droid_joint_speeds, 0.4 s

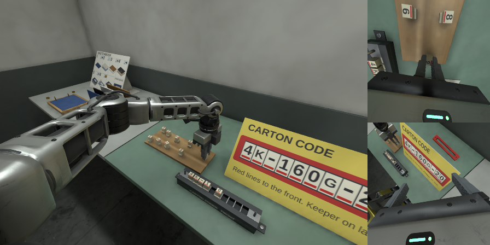R joints 72 73 -40 106 -75 87 -15, 447 -292 314, 40 47 -79, 77 -64 0, 110. L joints 79 30 -89 71 -98 83 118, 540 174 40, 0 0 -100, 97 -25 0, 14. Torso joints 402. Base. Head 29 34. Camera 118 42 474, 73 40 -55, 48 -88 0

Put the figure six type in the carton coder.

[0.00, 0.00, 0.00, 0.00, 0.00, 0.00, 0.00, 0.00, 0.05, 0.01, 0.02, 0.03, 0.02, 0.06, 0.01, 0.91, 0.000, 0.000, 0.000, 0.000, 0.00, 0.00]
